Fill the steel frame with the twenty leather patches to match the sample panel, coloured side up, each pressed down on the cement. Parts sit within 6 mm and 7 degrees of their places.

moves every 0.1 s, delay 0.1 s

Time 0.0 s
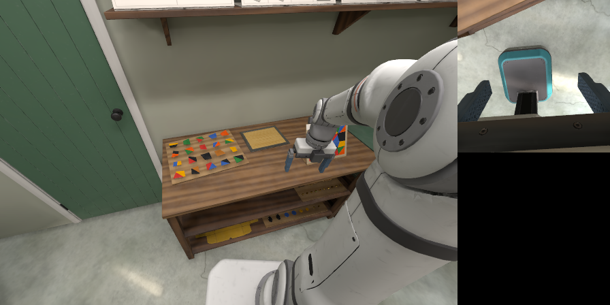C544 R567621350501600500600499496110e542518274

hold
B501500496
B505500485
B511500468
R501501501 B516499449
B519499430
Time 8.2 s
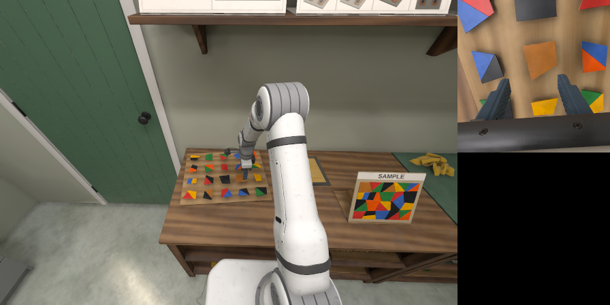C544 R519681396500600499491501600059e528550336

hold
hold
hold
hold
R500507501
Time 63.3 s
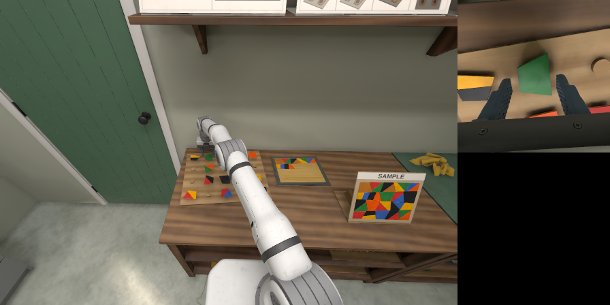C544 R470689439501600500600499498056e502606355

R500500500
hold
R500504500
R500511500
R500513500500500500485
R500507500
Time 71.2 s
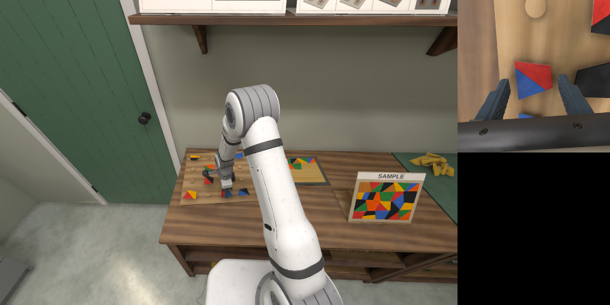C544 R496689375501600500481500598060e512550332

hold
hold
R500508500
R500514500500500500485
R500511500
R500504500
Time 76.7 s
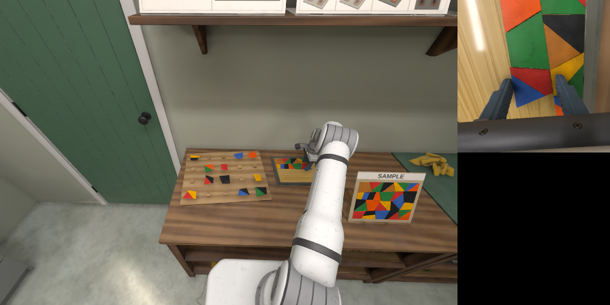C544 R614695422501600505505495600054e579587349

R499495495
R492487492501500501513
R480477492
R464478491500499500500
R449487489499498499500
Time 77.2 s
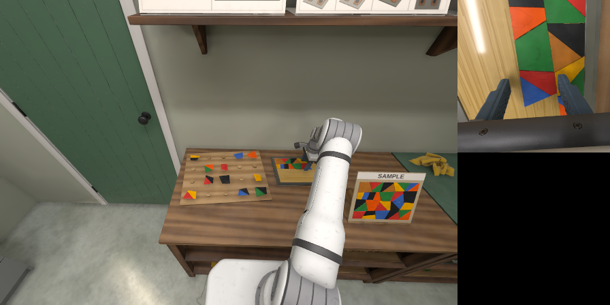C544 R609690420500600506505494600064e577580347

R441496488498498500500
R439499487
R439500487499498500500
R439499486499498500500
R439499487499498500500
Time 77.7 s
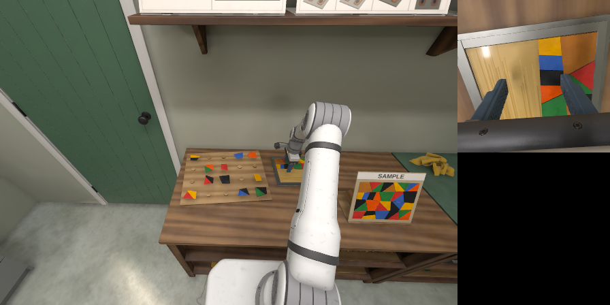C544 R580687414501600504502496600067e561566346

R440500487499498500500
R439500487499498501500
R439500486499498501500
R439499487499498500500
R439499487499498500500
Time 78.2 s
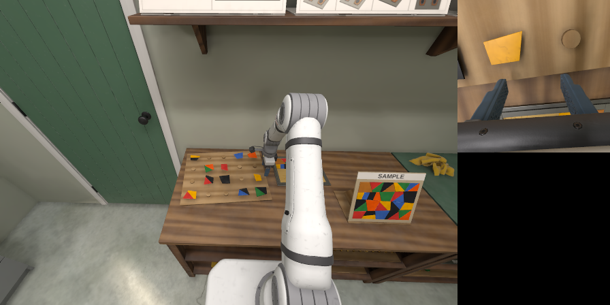C544 R548687407501600503499497600067e543559344

R439499487499498501500
R440500486499498501500
R440500487499498500500
R439500487499498500500
R445502488499498501500
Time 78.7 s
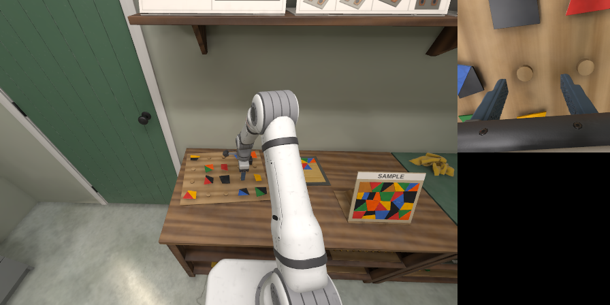C544 R515687400501600502495499600067e524557342

R456507490
R472508494499499500500
R487504498
hold
hold
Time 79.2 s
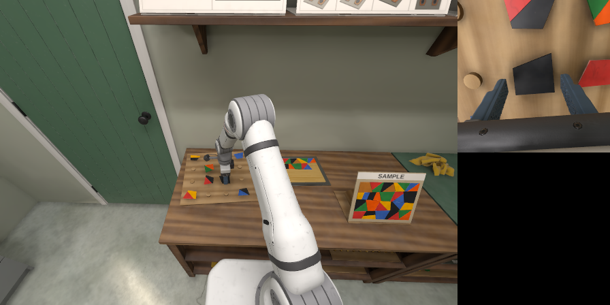C544 R496690396501600500493500600067e513559340

hold
hold
R501507499
R501514499500500500485
R500512500
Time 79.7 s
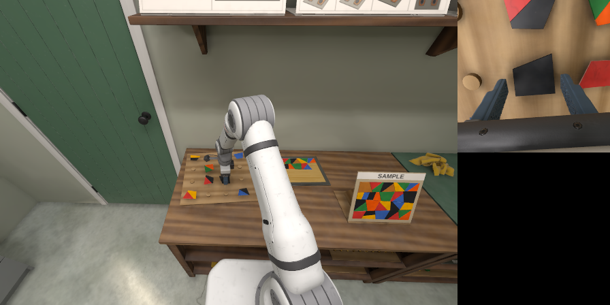C544 R496691396501600500493500600067e513560341

hold
hold
R500497499
R500488500
R500479500500500500496
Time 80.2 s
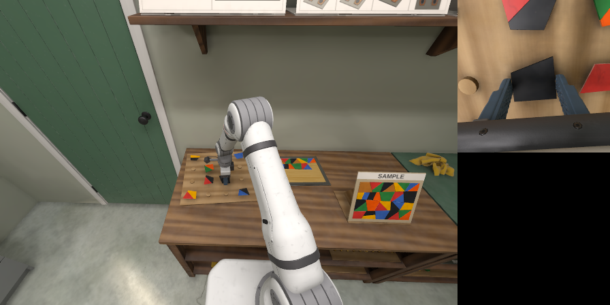C544 R496693396501600500493500600054e513562342

R500482500
hold
hold
hold
R514499502
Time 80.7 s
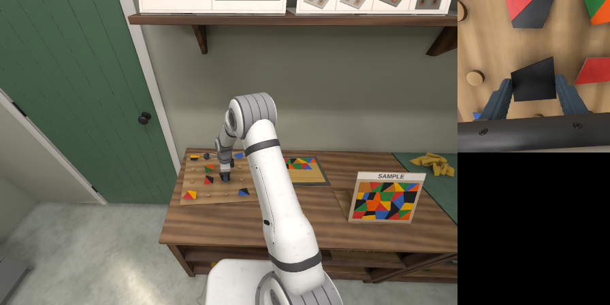C544 R496687396501600500493500600054e513558339

R530500506501501501500
R546500509
R556500511501501500500
R561500512
R562500512501501499500
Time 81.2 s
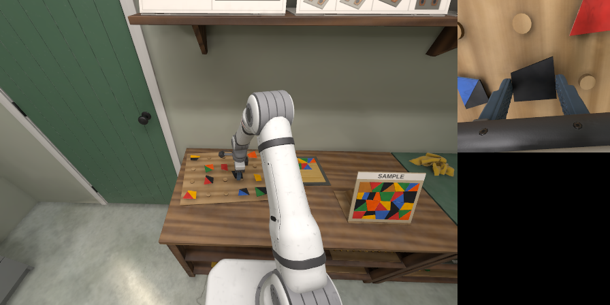C544 R516687400500600501494499600054e524557341

R562500512
R562500512501501500500
R561500512
R561499512501501499500
R561499512501501499500
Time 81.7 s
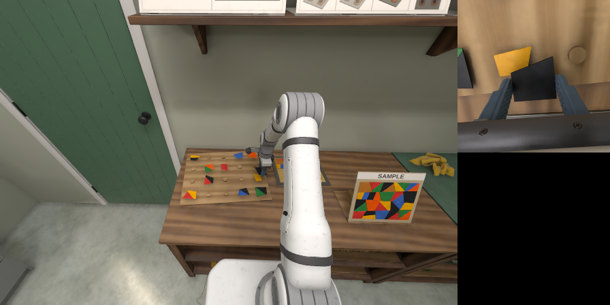C544 R549687406500600502495498600054e542559344

R562500511
R562500512501501500500
R561500512501502500500
R561500512
R561500512501501499500
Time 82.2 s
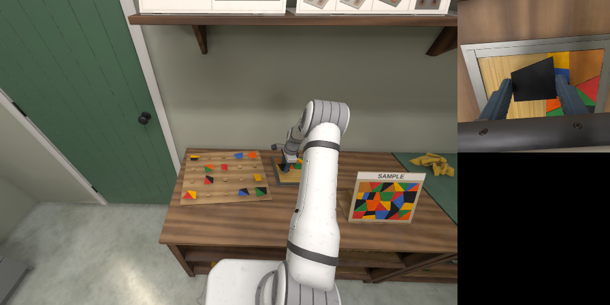C544 R582687412500600503498497600054e561565345

R561500512501501499500
R561500512
R562500512501501500500
R560502511
R550510509501501500500
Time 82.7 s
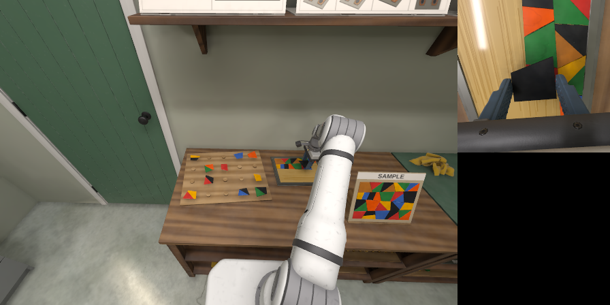C544 R615687418500600504499496600054e578578346

R537519507
R519519504
R506514501
R500507500
R500503500
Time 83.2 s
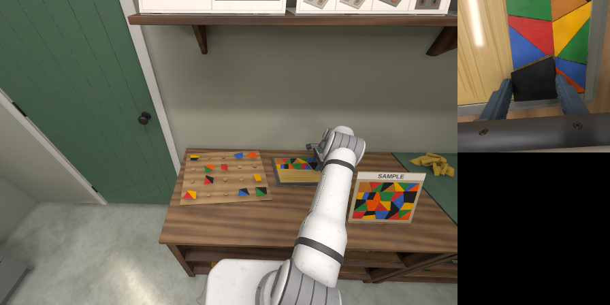C544 R628695421500600505500495600054e587593347

R500501500
hold
hold
R499501500500500500510
R499500500500500500505
hold
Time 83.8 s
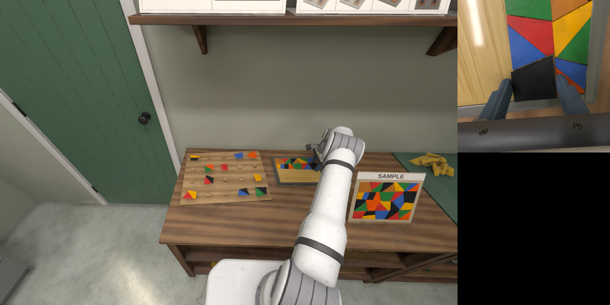C544 R628695421500600505500495600060e587594347

hold
hold
hold
R500501502501502500500
R501501505501505500500
R501501506500505500500
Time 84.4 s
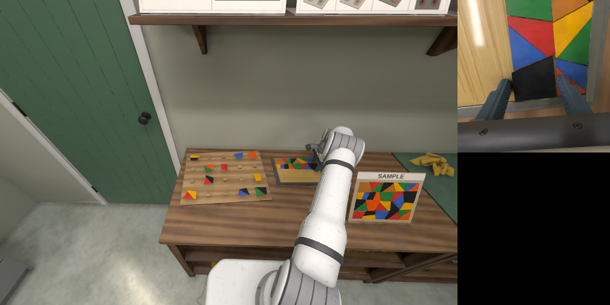C544 R628695421500600505501495600060e587594347

R500501504500503500500
R500499499
R499495495
R493487490501504501510
R481478486500510501500
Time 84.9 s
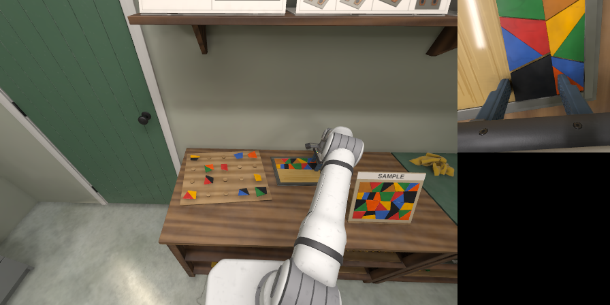C544 R628695421501600505506495600059e586594347

R466477482499517501500
R453487476499524501500
R446497471499528501500
R443500469499529501500
R443499469498529501500
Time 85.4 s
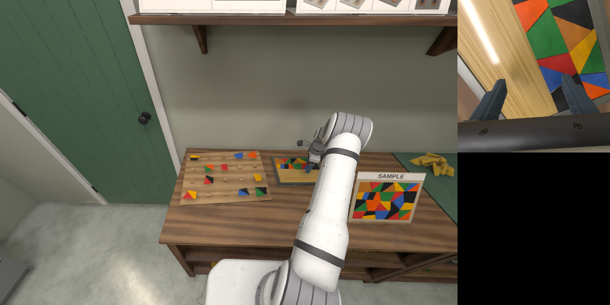C544 R609687411501600505539496592069e577572343

R443499469498529502500
R443500470499529502500
R443500470499529501500
R444499470498529501500
R444499469498529501500
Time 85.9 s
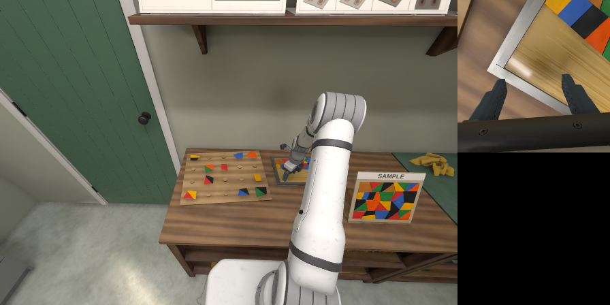C544 R578687395501600503580497560069e561556339

R443500469499529501500
R443500470499529501500
R449502473499526501500
R459506478499521501500
R474507486499514501500
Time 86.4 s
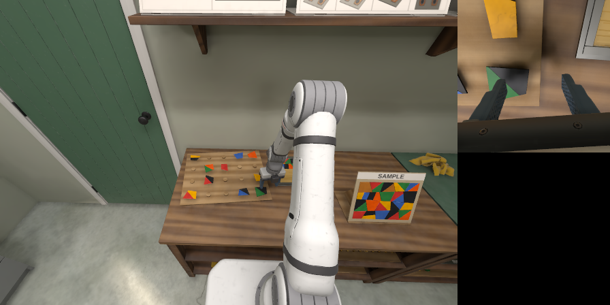C544 R549688379501600501599499512069e545548335

R489504494
hold
R500500500500500500500
hold
hold
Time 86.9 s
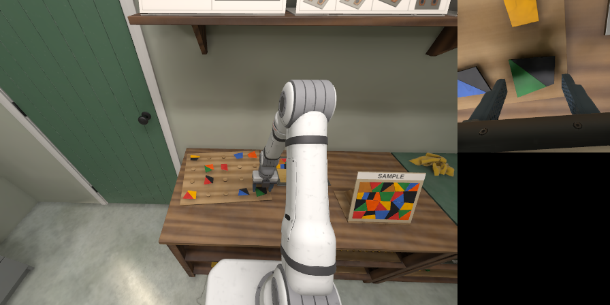C544 R542690376500600500600500500069e540548335

hold
R500507500
R500514500500500500485
R500511500
R500504500
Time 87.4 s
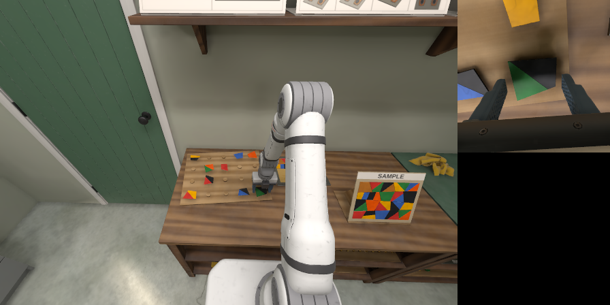C544 R542693376501600500600499500069e540550337

hold
R500498500
R500488500
R500478500500500500496
R500482500
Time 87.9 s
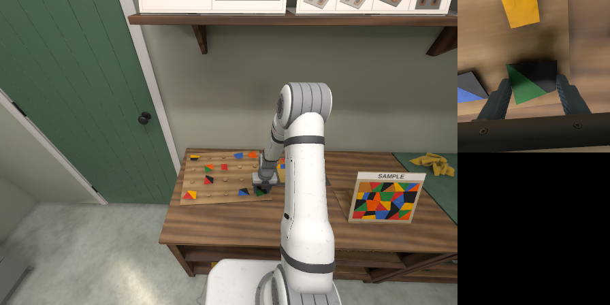C544 R542692376501600500600499500057e540550336

hold
hold
hold
R509499508500488500500
R520500518501475500500
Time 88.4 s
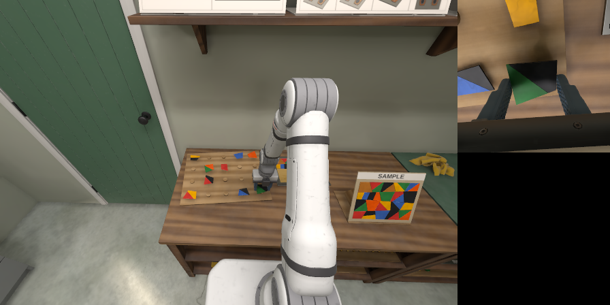C544 R542687376501600500600499500057e540547334

R532501529501462500500
R538501535501453499500
R541500538502449499500
R542500539502448499500
R543500539502447498500
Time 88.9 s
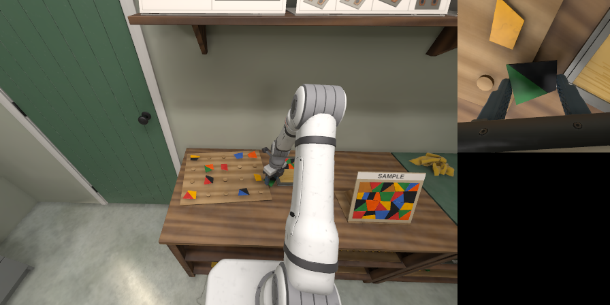C544 R558688391500600502577499564057e550553338

R541501537502448497500
R534510531502457498500
R525518523502467498500
R514519513501482499500
R504513504
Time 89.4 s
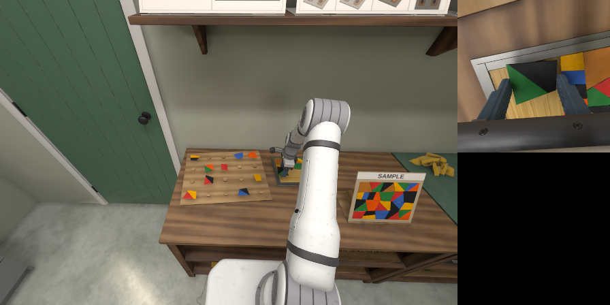C544 R577691408500600504505496600057e560565345

R500507500
R499504499500500500500
hold
hold
hold
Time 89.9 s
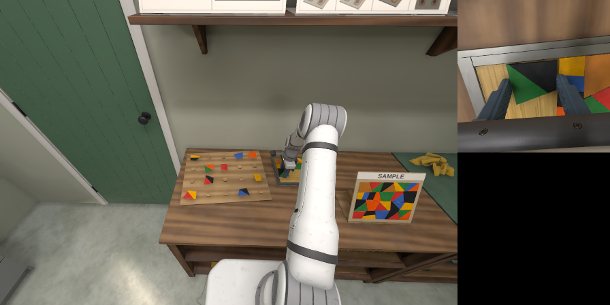C544 R579695409500600504500496600057e562569347

R500500500500500500510
R500500500500500500505
hold
hold
R498500501500498500500
R494500503500495500500
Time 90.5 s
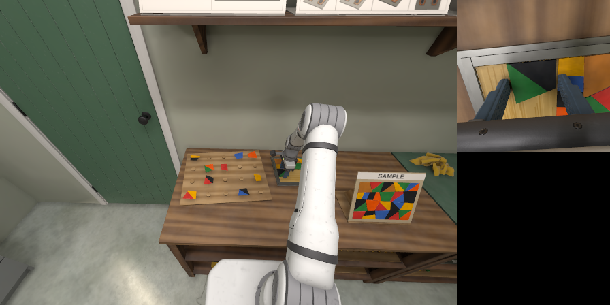C544 R578695409500600504500496600061e562569347

R492500505500494500500
hold
R499498499
R500495494501500500500
R495487498501506500500
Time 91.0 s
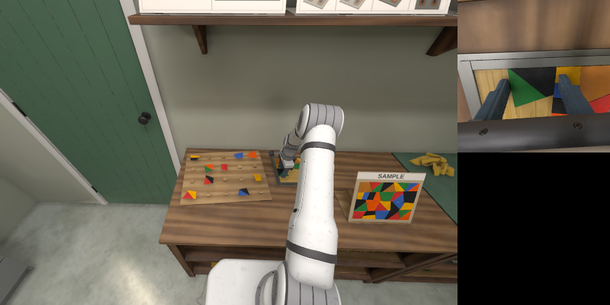C544 R576695410500600504493496600062e560569347

R485478509500516500500
R473478522499528501500
R462487531498538502500
R456497536498545502500
R454500538498547501500
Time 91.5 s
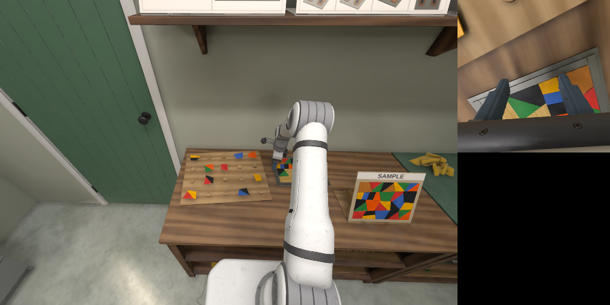C544 R564687419501600503538497592062e553567348

R455500537499547501500
R455500537499548501500
R459503533499543501500
R467507526499535501500
R479507517500523501500
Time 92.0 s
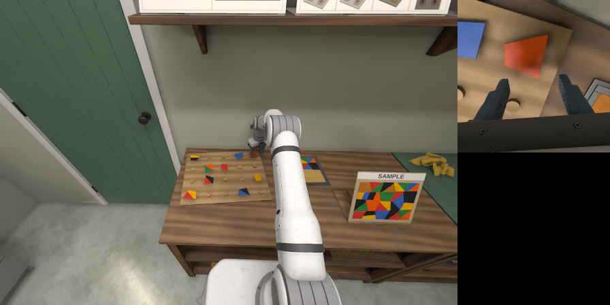C544 R541688438501600500593499535062e540583356

R491504508
R498501502501502500500
hold
R500499499500500500500
hold
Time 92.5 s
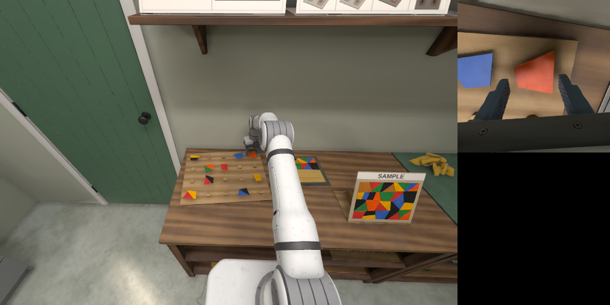C544 R537689441501600500598499521062e537589359

hold
R501507500
R501513500500500500487
R500512500
R500504500
hold
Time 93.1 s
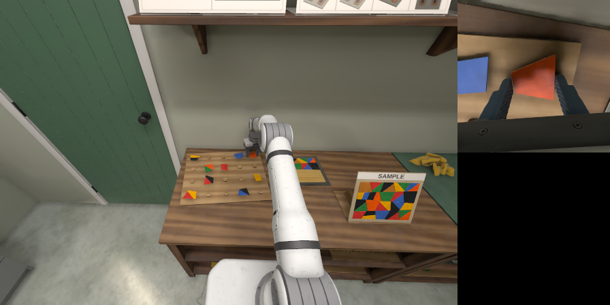C544 R537693441501600500598499521052e537592359

R500498500
R500488500
R500478500500500500496
R500482499
R500493500
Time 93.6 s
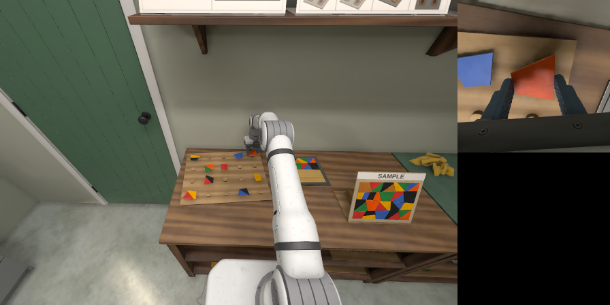C544 R537687442501600500598499521051e537589359

R500500500
hold
R502499498500499500500
R511500493501492500500
R523500487501484500500
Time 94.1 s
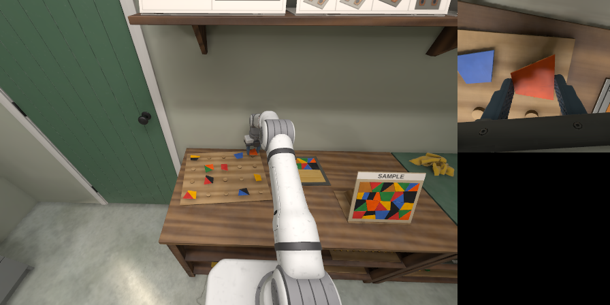C544 R538687441501600500597499523051e538588358

R537499479501474500500
R545499473501467500500
R549499470501464499500
R550499470502464499500
R550499471502464499500
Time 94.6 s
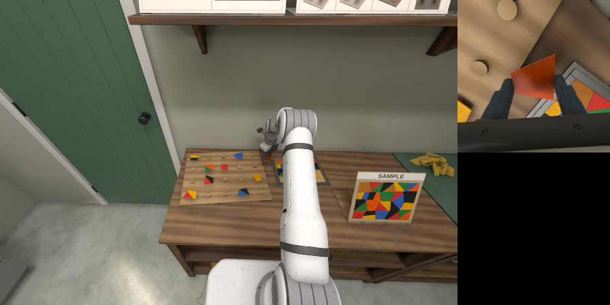C544 R559687428500600502572498570051e548576353

R550499471501464498500
R550499471501463498500
R548502471501464498500
R541510476501470498500
R530519482501478498500
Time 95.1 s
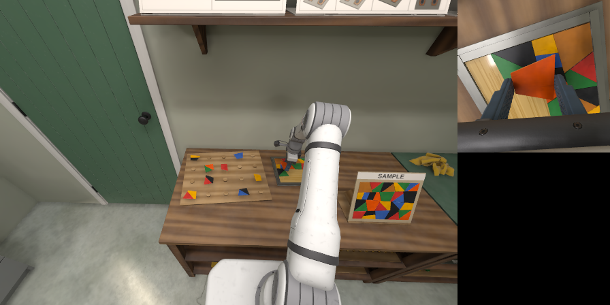C544 R585688413500600505515495599051e563567346

R516520490500488499500
R505514496
R500507500500499500500
R499504501
hold
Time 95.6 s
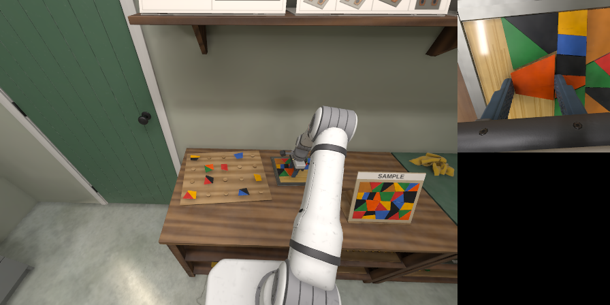C544 R591695409500600505499495600051e569570346

R500500500
hold
hold
R500500500500500500510
R500500500500500500505
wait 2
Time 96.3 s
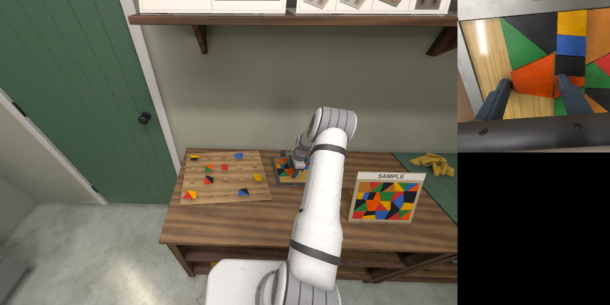C544 R591695410500600505499495600059e568571346

hold
hold
R498500501500499500500
R494500504500496500500
R493500505500495500500
hold
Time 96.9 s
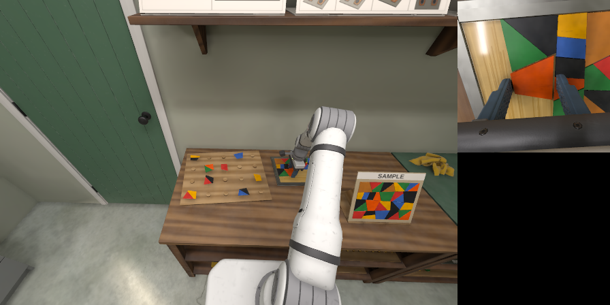C544 R590695410500600505497495600056e568571346

R499498498501499500500
R500495495
R493487491
R479478491500501500500
R462478489
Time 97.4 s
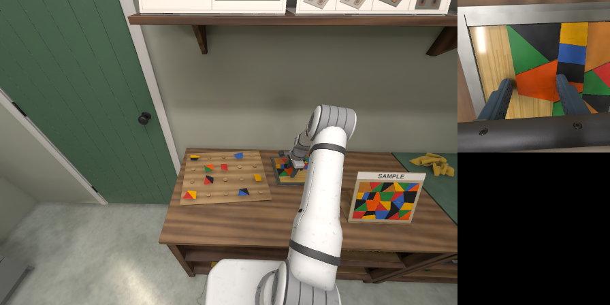C544 R588693409500600506494494600056e566568345

R447487485499502500500
R439496482
R436499482499502500500
R436500482499502500500
R437500482499502500500
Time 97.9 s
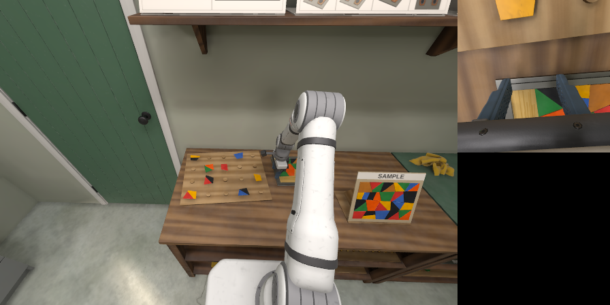C544 R561687401501600505497495600056e551557341

R437500483499503501500
R437500482499503501500
R437499482499502501500
R437499482499502500500
R437500482499502500500
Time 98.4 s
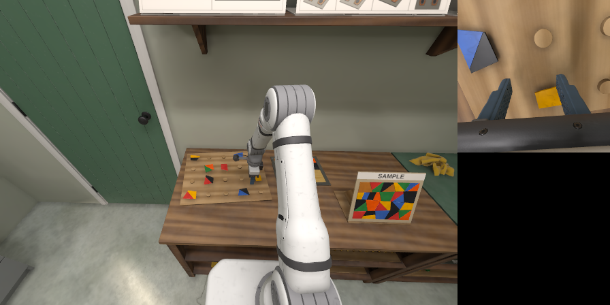C544 R527687392501600504502496600056e531552338

R436500482499502501500
R436500483499502501500
R437499483499502501500
R437500482499502501500
R437500482499502500500
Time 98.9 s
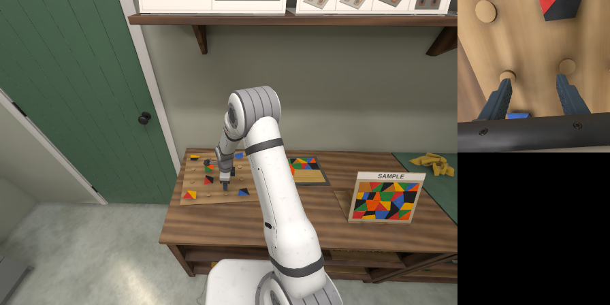C544 R493687383501600502506498600056e511552334

R437500482499502500500
R436500483499502501500
R443502484499502501500
R455506487499502501500
R471507492
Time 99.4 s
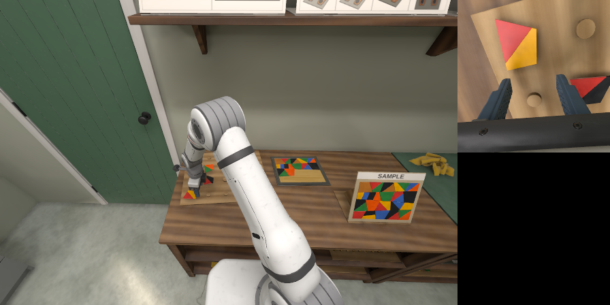C544 R461688374501600501510499600056e492556327

R487504496
R497501499500500500500
hold
hold
R501507500
